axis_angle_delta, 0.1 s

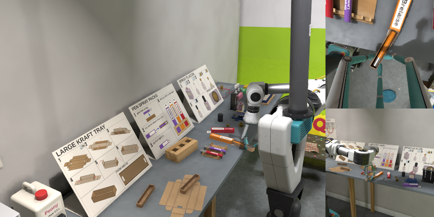R 325 -385 819, 4 0 -100, -15 -99 -1, 27, tips 0 -23 199, 15 10 199, -16 10 199. Base. Camera -246 899 1621, 62 -68 -39, -76 -65 -5

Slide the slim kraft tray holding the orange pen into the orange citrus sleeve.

position: 0.9 -0.5 0.1; rotation: 0.01 0.01 1.00 5.0; gripper: 1.2; thumb: 0.0 0.4 -0.1; index: -0.1 -0.3 -0.1; middle: 0.0 -0.3 0.0
base: 0.0 0.0 0.0
